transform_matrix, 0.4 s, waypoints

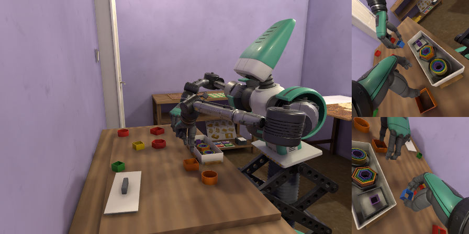R 449 -149 924, 1 0 -100, 81 59 1, 25, tips 15 25 124, 24 65 126, 6 64 125, -10 42 56, -22 42 51. L 452 45 916, 0 0 -100, 3 100 0, 73, tips 15 -3 125, 24 -91 125, 6 -91 126, -10 -41 66, -21 -39 59. Base. Camera 681 980 1282, -18 -95 -24, -98 19 -3
right matrix: -0.587 0.809 0.012 0.449 0.810 0.587 0.002 -0.149 -0.005 0.011 -1.000 0.924; gripper: 0.025; thumb: 0.015 0.025 0.124; index: 0.024 0.065 0.126; middle: 0.006 0.064 0.125; ring: -0.010 0.042 0.056; little: -0.022 0.042 0.051
left matrix: -0.999 0.032 0.003 0.452 0.032 0.999 0.004 0.045 -0.003 0.004 -1.000 0.916; gripper: 0.073; thumb: 0.015 -0.003 0.125; index: 0.024 -0.091 0.125; middle: 0.006 -0.091 0.126; ring: -0.010 -0.041 0.066; little: -0.021 -0.039 0.059
base: 0.000 0.000 0.000

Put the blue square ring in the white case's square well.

right matrix: -0.878 0.479 0.012 0.424 0.479 0.878 0.004 -0.129 -0.009 0.010 -1.000 0.924; gripper: 0.010; thumb: 0.016 0.036 0.122; index: 0.023 0.060 0.124; middle: 0.006 0.058 0.123; ring: -0.011 0.042 0.057
left matrix: -0.949 -0.316 0.002 0.586 -0.316 0.949 -0.003 0.050 -0.001 -0.003 -1.000 0.913; gripper: 0.074; thumb: 0.015 -0.002 0.125
